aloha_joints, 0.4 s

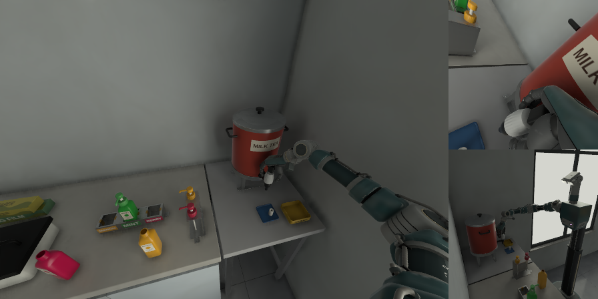R joints 42 66 -39 84 89 -60 -29, 569 -378 200, -1 0 -100, 83 55 -1, 51, tips 15 14 124, 24 80 125, 7 80 125, -9 40 64, -22 40 58. Torso joints 847. Base. Camera 137 -31 725, 78 -22 -58, -28 -96 0
[0.729, 1.160, -0.685, 1.461, 1.550, -1.046, -0.506, 0.53, 0.015, 0.014, 0.124, 0.024, 0.080, 0.125, 0.007, 0.080, 0.125, -0.009, 0.040, 0.064, -0.022, 0.040, 0.058, 0.847, 0.000, 0.000, 0.000]

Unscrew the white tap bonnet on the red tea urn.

[0.592, 1.152, -0.583, 1.709, 0.932, -1.091, 0.507, 0.52, 0.015, 0.014, 0.124, 0.024, 0.080, 0.125, 0.006, 0.079, 0.125, -0.009, 0.040, 0.065, -0.021, 0.039, 0.059, 0.847, 0.000, 0.000, 0.000]
